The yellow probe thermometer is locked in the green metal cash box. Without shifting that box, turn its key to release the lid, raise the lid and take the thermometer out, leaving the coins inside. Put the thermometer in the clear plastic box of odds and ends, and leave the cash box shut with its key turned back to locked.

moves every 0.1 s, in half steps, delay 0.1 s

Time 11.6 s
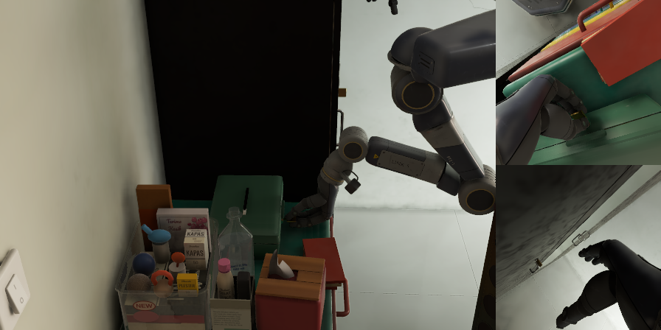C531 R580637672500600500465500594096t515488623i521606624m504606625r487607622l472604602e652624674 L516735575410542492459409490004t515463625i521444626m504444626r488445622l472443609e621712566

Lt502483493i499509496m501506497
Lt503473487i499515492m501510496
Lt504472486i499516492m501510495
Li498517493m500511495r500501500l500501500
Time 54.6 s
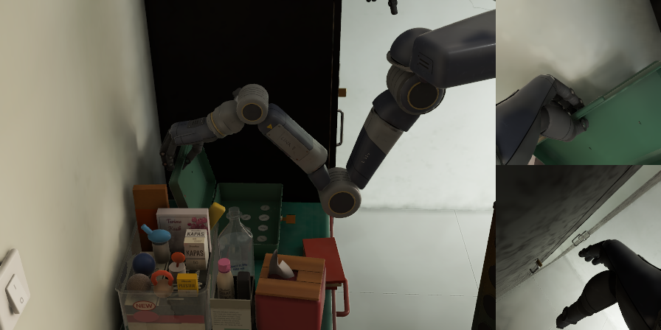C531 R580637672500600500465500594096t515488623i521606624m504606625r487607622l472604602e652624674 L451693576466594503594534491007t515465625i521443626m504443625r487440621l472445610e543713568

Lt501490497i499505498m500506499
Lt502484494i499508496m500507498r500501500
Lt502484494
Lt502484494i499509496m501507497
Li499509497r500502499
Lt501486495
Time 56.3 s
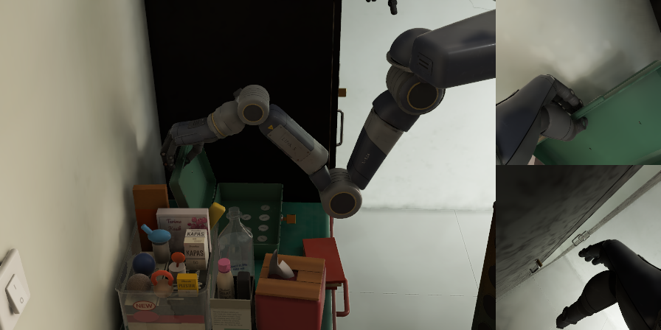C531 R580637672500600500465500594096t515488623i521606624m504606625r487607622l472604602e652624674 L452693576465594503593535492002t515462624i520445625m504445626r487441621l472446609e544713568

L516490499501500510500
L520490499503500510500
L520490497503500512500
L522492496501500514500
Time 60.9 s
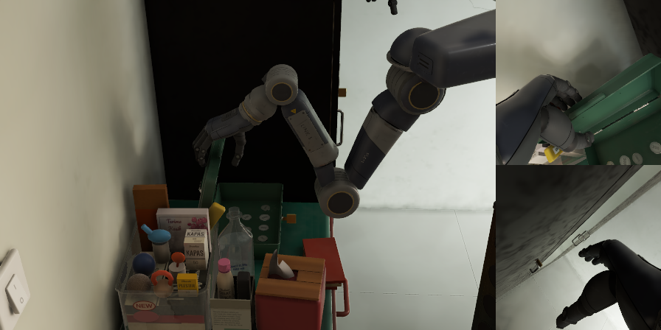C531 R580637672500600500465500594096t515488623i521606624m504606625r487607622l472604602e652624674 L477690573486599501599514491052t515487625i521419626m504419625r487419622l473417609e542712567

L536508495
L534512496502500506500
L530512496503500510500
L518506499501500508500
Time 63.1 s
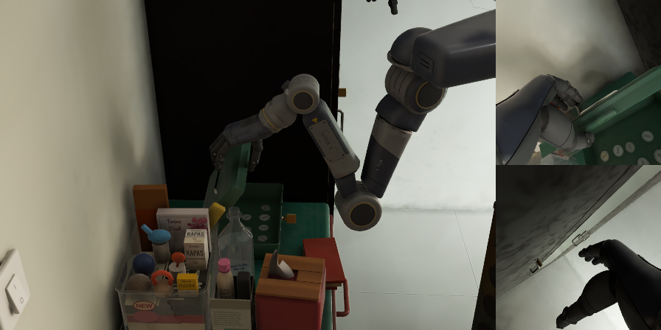C531 R580637672500600500465500594096t515488623i521606624m504606625r487607622l472604602e652624674 L485694573480598502598520491054t515487625i521419626m504419625r487418622l473416609e553717560

L534522498504500524500t500508500
L544528495504500530500t500504499l500498499
L546534495502500532500
L544540495502500532500t501500500e682490576
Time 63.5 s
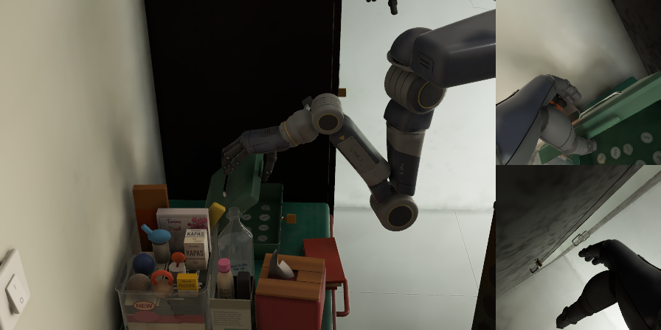C531 R580637672500600500465500594096t515488623i521606624m504606625r487607622l472604602e652624674 L491699572462593504592538492071t515498624i521412626m504412625r487411622l473413610e575723568

L542544497502500530500t501498500e680462576
L540550497502500532500t501497500
L538550497504500534500t501495500
L532546494504500530500t501495500
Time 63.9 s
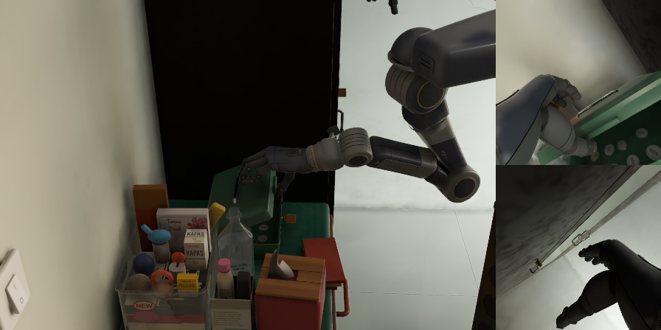C531 R580637672500600500465500594096t515488623i521606624m504606625r487607622l472604602e652624674 L499709572442581506581558492071t515498624i521412626m504412625r487411622l473413610e613715584

L524536494504498526500t501495500
L520532493501498520500e559460430
L518534493501498512500t500496501e536470447
L514532493501498508500t499496501e518482493
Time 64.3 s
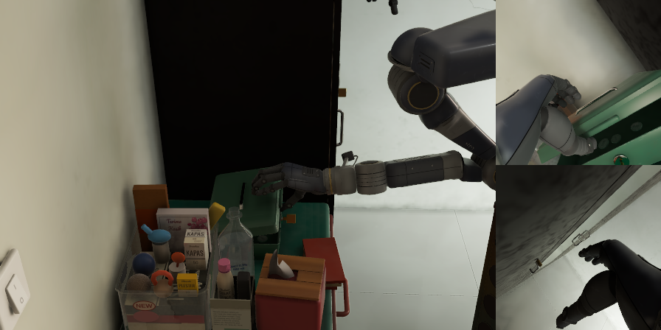C531 R580637672500600500465500594096t515488623i521606624m504606625r487607622l472604602e652624674 L504717571429570507570571493069t516496624i521412626m504412625r487411622l473413610e633703576

L512522495500498506500e506492530
L512514497500500506500e501496540
L508510499t499496500
L504508500
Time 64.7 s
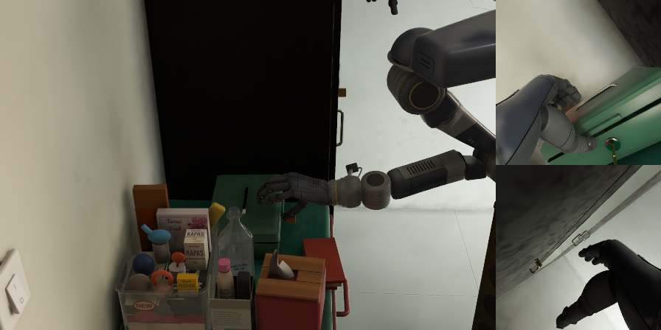C531 R580637673500600500465500594096t515488623i521606624m504606625r487607622l472604602e652624674 L506722571426567507567574494068t515495625i521412626m504412625r487411622l473413610e635700579

L506508498t499496500
L514506497
L528500496
L534494498t500502500
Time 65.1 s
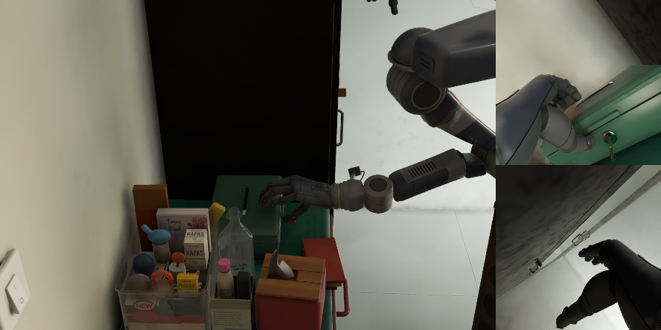C531 R580637672500600500465500594096t515488623i521606624m504606625r487607622l472604602e652624674 L508723570426567507567574494064t514491625i521412626m504412625r487411622l473413610e635700582

L522496498
L508498497t501503500
hold
hold
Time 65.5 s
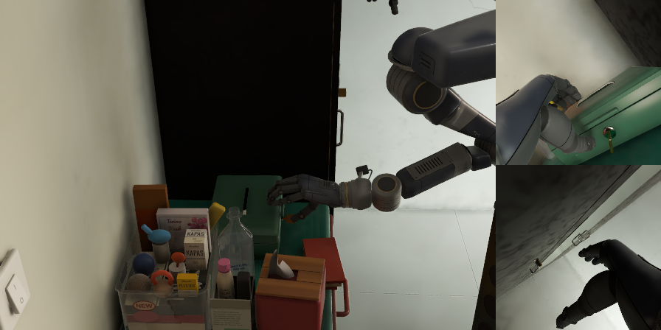C531 R580637673500600500465500594096t515488623i521606624m504606625r487607622l472604602e652624674 L511723570426567507567574494067t515494625i521412626m504412625r487411622l473413610e638696586

hold
hold
L502502498
hold
hold
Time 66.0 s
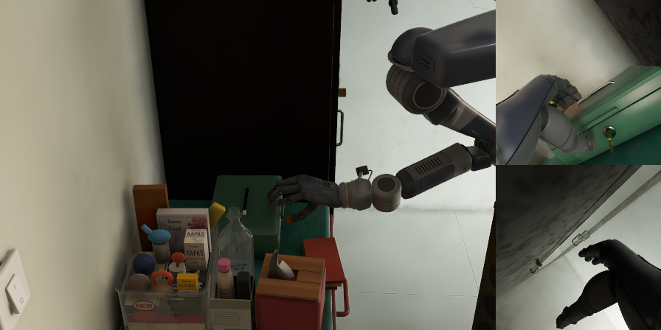C531 R580637672500600500465500594096t515488623i521606624m504606625r487607622l472604602e652624674 L511723570426567507567574494067t515494625i521412626m504412625r487411622l473413610e638696586

L530488498492506503500i500501500m500502500r500501500l499498499
L554480496486512505500t500491500i500509500m500510500r500509500l499506499
L546486497480516505500t500490500i500511500m500512500r500511500l499508499
L524498500474522506500t500490500i500511500m500512500r500511500
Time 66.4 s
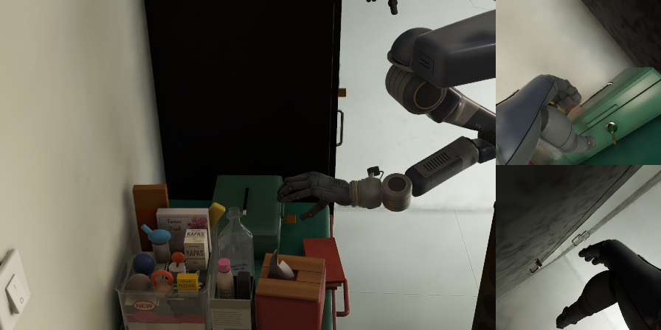C531 R580637672500600500465500594096t515488623i521606624m504606625r487607622l472604602e652624674 L518721570425566506565575485058t515490625i521417626m504418625r487416622l473417610e641691589

L510506501472524506500t500490500i500512500m500512500r500512500l500509499
L504508500474524508500t500490500i500513500m500512500r500513500l500512500
L504506500474524508500t500490500i500506500m500505500r500507500l500506500
L506506500472524506500t500497500i500503500m500502500r500506500l500506500
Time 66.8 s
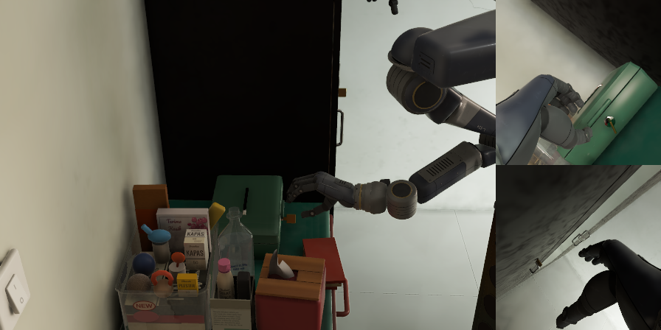C531 R580637672500600500465500594096t515488623i521606624m504606625r487607622l472604602e652624674 L520722571422563507554572456029t515477625i521433626m504433625r487432622l473430609e640694585

L508506499472522506500t500495499i500504499m500502500e496512468
L508506499472522508500i500503500
L506504502474524508500t500494498i500503499m500501499
L506504502474524508500t501489498i500505499m500502499
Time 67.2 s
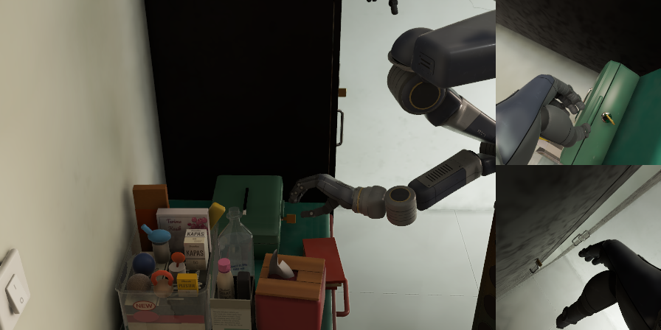C531 R580637672500600500465500594096t515488623i521606624m504606625r487607622l472604602e652624674 L522723571421560507543564436023t515473624i521435625m504435625r487435622l473433609e639696581

L506506500472524506500t500499500i500501500m500501500
L506506500472522506500t500496499i500503499m500502500
L508506499472522506500t499505502i500497501m500499501
L508506499474524508500
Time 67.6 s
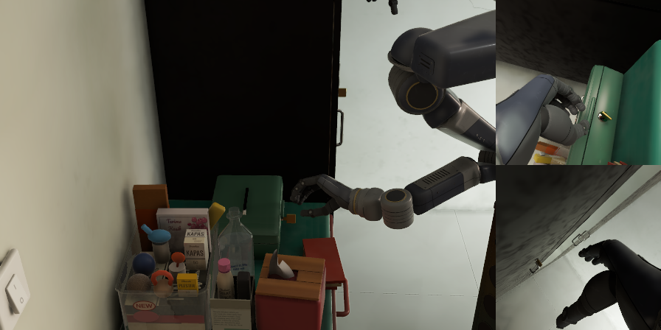C531 R580637672500600500465500594096t515488623i521606624m504606625r487607622l472604602e652624674 L522724571419558509527550418015t516467623i521438624m504436625r487435622l473433609e637699575

L506504500474524508500
L506506500472522506500t500501500
L506506500472522506500e485514485
L506504500472524508500e478522500
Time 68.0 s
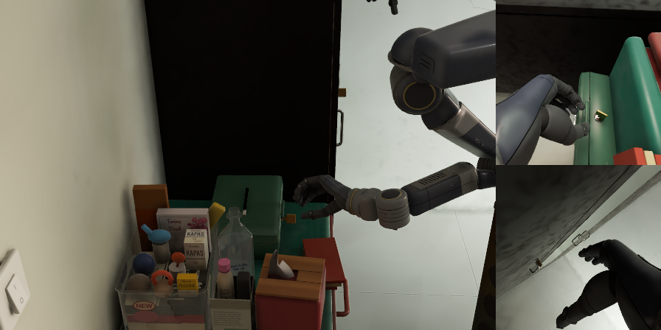C531 R580637672500600500465500594096t515488623i521606624m504606625r487607622l472604602e652624674 L524725572418556512509533406021t515471625i521435626m504435625r487435622l473433609e635701569

L506504500472524508500e472524506
L506506500474524506500e472524506
L508506499474522506500
L508504499472522506500
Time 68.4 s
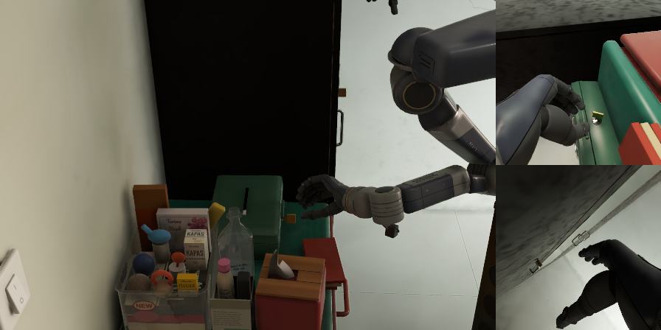C531 R580637672500600500465500594096t515488623i521606624m504606625r487607622l472604602e652624674 L525727572417554515490513401021t515471624i521435626m504435625r487435622l473433609e630706570

L506504500472524506500e481516491
L506506500474524508500
L500510502473522510500
L494514504473520512500e486510495
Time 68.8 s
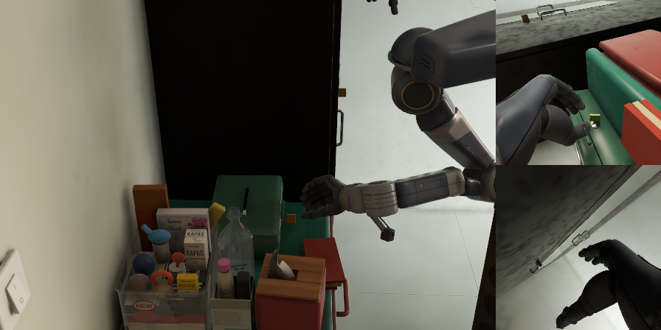C531 R580637672500600500465500594096t515488623i521606624m504606625r487607622l472604602e652624674 L526728572417553519473492404021t515471624i521435626m504435625r487435622l473433609e627708568

L482522505473516516500e488510501
L472530508475512520500e494504498
L470526508487506517500e496502494
L474518504497502510500e495502488
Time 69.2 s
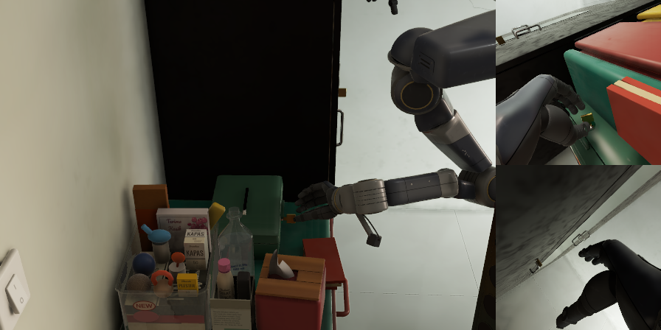C531 R580637672500600500465500594096t515488623i521606624m504606625r487607622l472604602e652624674 L521733574413546518465470411021t515471624i521435626m504435625r487435622l473433609e625710567

L480512501500500506500e491504489
L486508501
L492504503
hold
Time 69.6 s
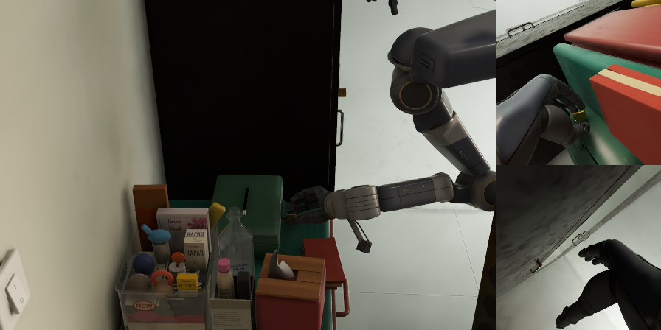C531 R580637672500600500465500594096t515488623i521606624m504606625r487607622l472604602e652624674 L516735575411543519466469411021t515471624i521435626m504435625r487435622l473433609e623711565

hold
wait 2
Lt500496500i500505500m500505500r500505500l500504500
Lt500495500i500506500r500506500l500505500
Li500506500m500506500r500506499
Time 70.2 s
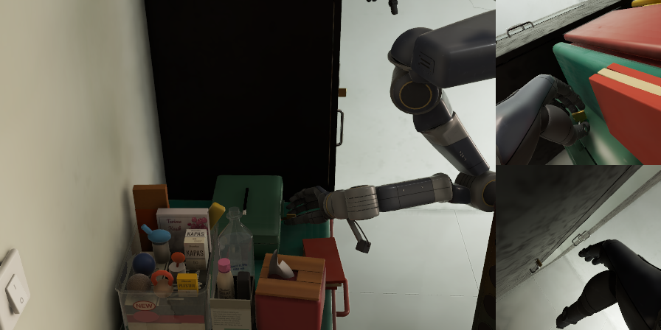C531 R580637672500600500465500594096t515488623i521606624m504606625r487607622l472604602e652624674 L516736575411543518467469411020t515470624i521436626m504436626r487436622l473434609e622711565

Lt500496500i500506500m500506500r500506499l500505500
Lt500496500i500506500m500505500r500506500l500504500
Lt500496500i500506500m500506500l500504500
Lt500496500i500506500m500506500r500505500l500505500
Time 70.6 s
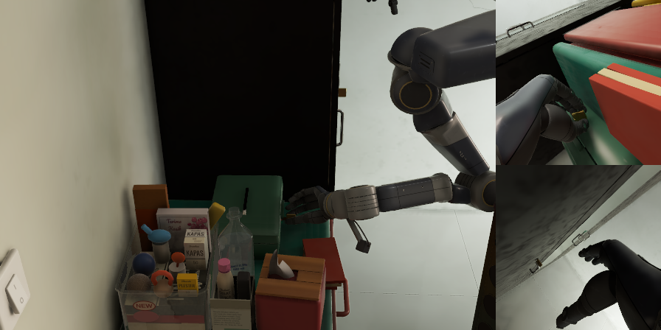C531 R580637672500600500465500594096t515488623i521606624m504606625r487607622l472604602e652624674 L516736575411543518466469411005t515464624i521444626m504444626r487445622l473441609e622711565

Lt500496500i500502499m500501499
Lt500495498i500505498m500502498r500506500l500507500
Lt502483494i499510496m500505497r500505500l500507500
Lt503474488i499517493m501509496
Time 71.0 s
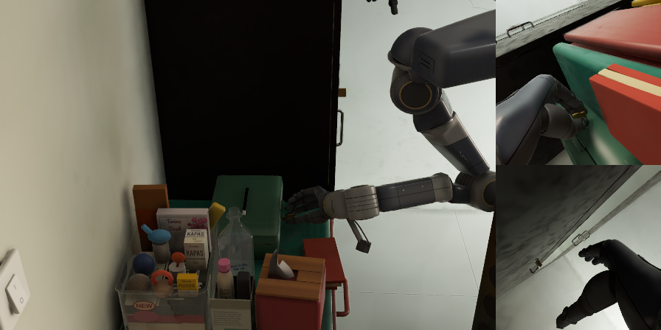C531 R580637672500600500465500594096t515488623i521606624m504606625r487607622l472604602e652624674 L516736575411543518467469411002t515462625i521446626m504445626r487449622l473445609e622711565

Lt503471486i498519492m501510496
hold
Lt503472486i494519491
Lm500510495
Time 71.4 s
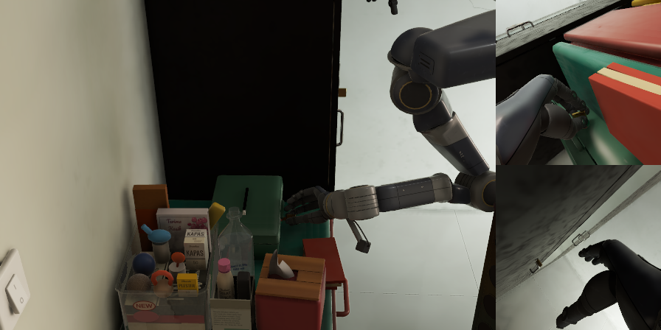C531 R580637672500600500465500594096t515488623i521606624m504606625r487607622l472604602e652624674 L516736575411543518467469411000t515460624i524447626m504446626r487452622l473451609e622711565

Lr501501499
hold
hold
hold
L504496500
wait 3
L502496500512498495500
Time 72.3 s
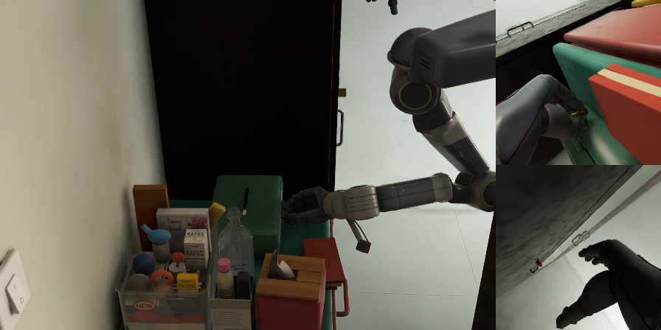C531 R580637672500600500465500594096t515488623i521606624m504606625r487607622l472604602e652624674 L516736575412543518466469411000t515460624i522447626m503446626r488454621l473451609e623711565

L502496498523496490500t505473487r499500501
L502496498527494490500
L502496498527494490500
L502496498527492488500
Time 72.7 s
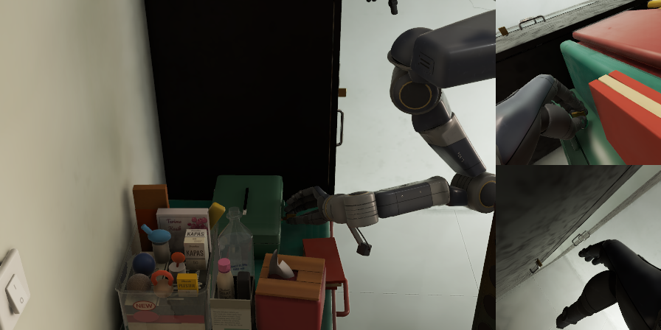C531 R580637672500600500465500594096t515488623i521606624m504606625r487607622l472604602e652624674 L516736575413545522467483407000t514460624i521448626m503445626r487453622l473451609e620712566

L500496498527492488500t507473487i498518492m502513494r501502499
L500498498527492488500
L502500498527494486500
L502498498527492484500
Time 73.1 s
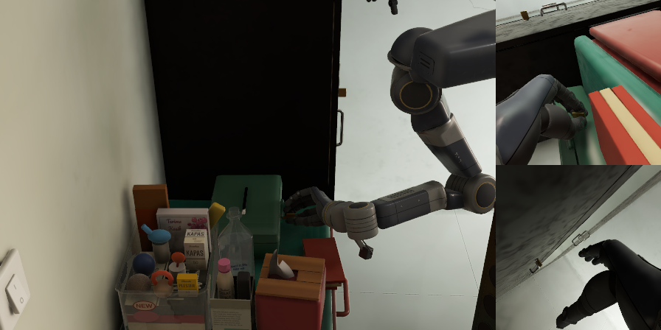C531 R580637672500600500465500594096t515488623i521606624m504606625r487607622l472604602e652624674 L516736575416547527472504404000t512460624i521449626m506444627r487452622l473451609e618714567

L502496498525492484500t510472486i499516492m499514492
L502498498525492484500
L502498496523492486500
L502496496515496491500
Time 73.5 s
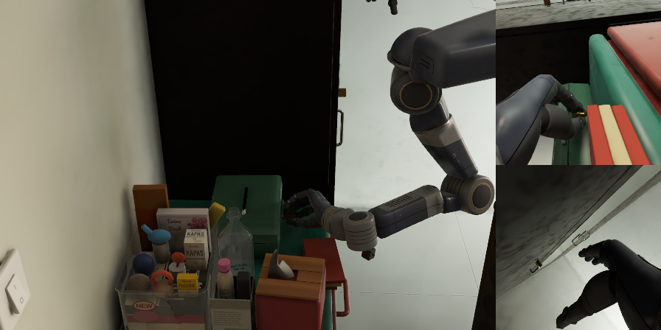C531 R580637672500600500465500594096t515488623i521606624m504606625r487607622l472604602e652624674 L516736575420551531479525406000t511460623i518449625m506445627r488454621l473451609e616715568

Lt512472487i502515494
hold
hold
Lt512471486i495515493r499499500
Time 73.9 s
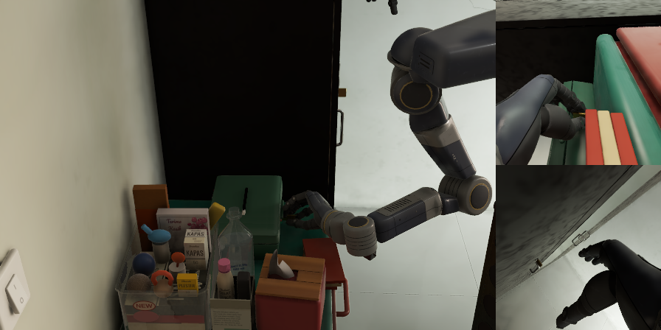C531 R580637672500600500465500594096t515488623i521606624m504606625r487607622l472604602e652624674 L516736575421552533482532407000t513460624i525451625m506445626r488454621l473451609e615715568

L504498500508496495500
L504498498519492489500
L504496498521492486500t514471485i501515493
L502496498
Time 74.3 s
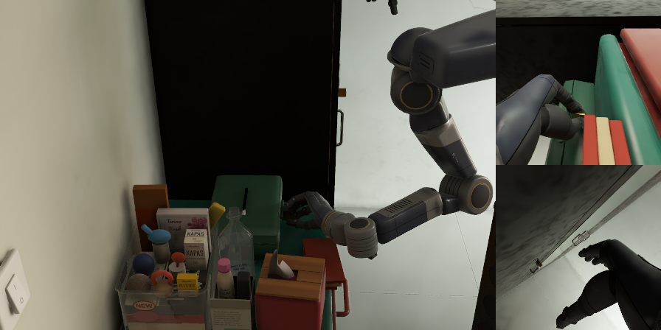C531 R580637672500600500465500594096t515488623i521606624m504606625r487607622l472604602e652624674 L516736575422552534486538409000t511461624i517449625m506445626r488454621l473451609e615715569

L502498498504500498500
Lt516470485i503513494r500498501
hold
L504498498500502500500t508484495i501507498m499507497r500499501
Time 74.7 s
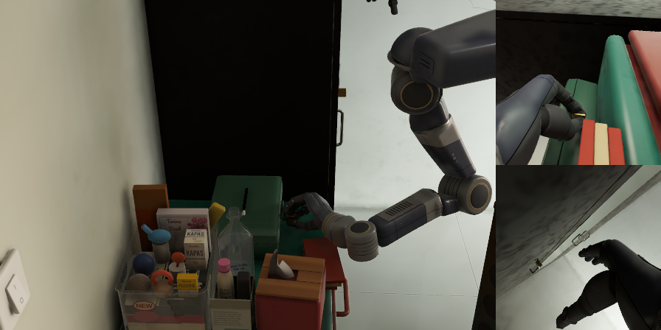C531 R580637672500600500465500594096t515488623i521606624m504606625r487607622l472604602e652624674 L516736575423553536488543411000t512461624i519450625m506445626r488455620l472450609e615715569

L504498500494504502500t499500500i495500500m500501500r499500500
L504498500490506503500t498502500i494498500m500499500r499498500l500498500
L502498500490508503500t499503499i496497499m501498499r499496500l500496500
L502498498490508505500t500503499i498496499m500496499l499495500
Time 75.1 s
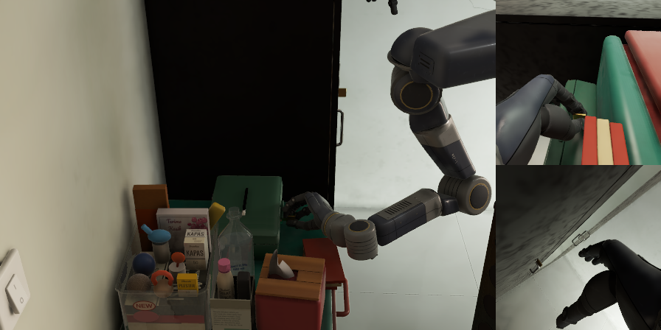C531 R580637672500600500465500594096t515488623i521606624m504606625r487607622l472604602e652624674 L517736575423553536485539409002t511463624i518448626m506444627r488455620l473451609e615716568

L504496496488508507500t501507500i499490501m500493500r499486502l500488500
L517482491486508507500t502515501i500483501m499485500r498473503l499483500
L541458483484508505500t503521501i501481501m499483500r500461501l499477501
L557446478484506501500t502522500i502481500m499481499r501466499l499478501
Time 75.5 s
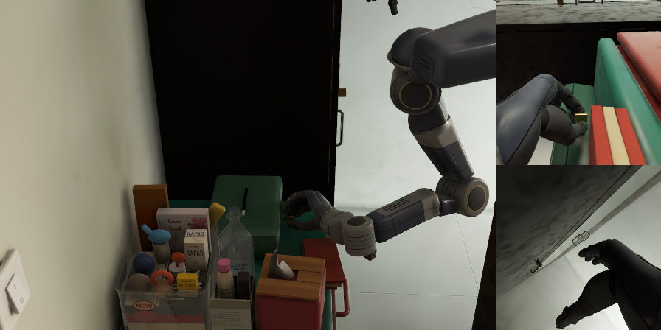C531 R580637672500600500465500594096t515488623i521606624m504606625r487607622l472604602e652624674 L518734574423553536478530407018t512471624i517440626m506436626r487442621l472439609e614716568

L561440480484504499500t502515500i501486500m499488499r502483499l499482500
L561438480484502497500i503487499m499490499r501496500l502489499
L561438482484500497500t501502500r500502501l501494499e538478495
L553446486486500497500m500497500e534480496
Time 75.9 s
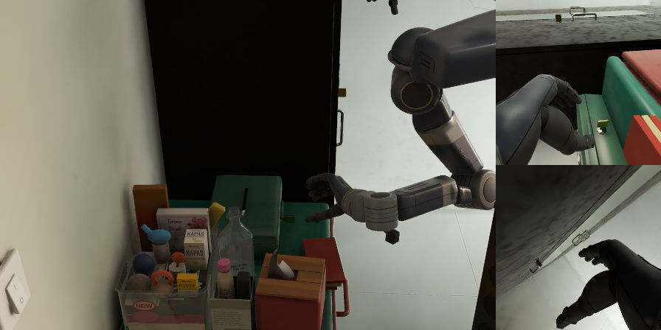C531 R580637672500600500465500594096t515488623i521606624m504606625r487607622l472604602e652624674 L530722570424557531475518405058t515492624i519419626m504417625r488412621l471414610e620712568

L539458489490500497500i501499500e520486499
L526474492494498496500r500501500e508492501
L512490495498500498500e504498500
hold
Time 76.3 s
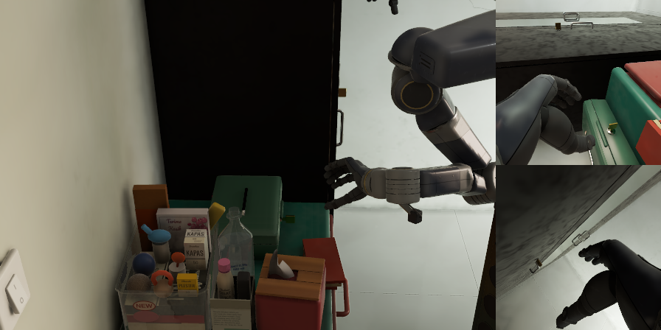C531 R580637672500600500465500594096t515488623i521606624m504606625r487607622l472604602e652624674 L539713568426562526476511404062t515492624i521415625m504414625r488413622l472411609e626709568

hold
hold
hold
L500500498
L500500496
